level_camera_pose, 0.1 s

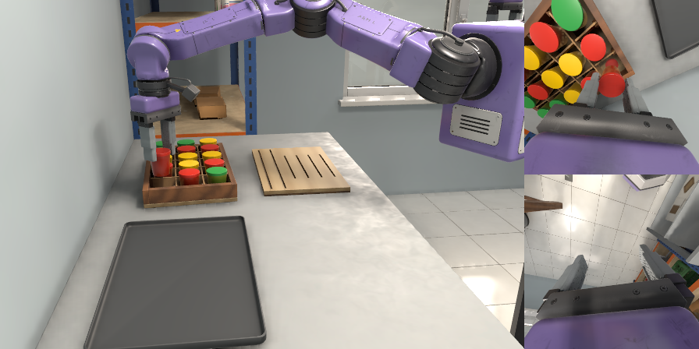R 709 124 1521, 0 100 0, -84 0 -53, 94. L -218 312 994, 0 100 0, -57 0 -82, 44. Base. Camera 425, 0 35 94, 100 1 0
R677531630500600500416500447094 L445578498500600500443500418044 B500500500

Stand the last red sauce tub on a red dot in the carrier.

L446587498500600500443500418042
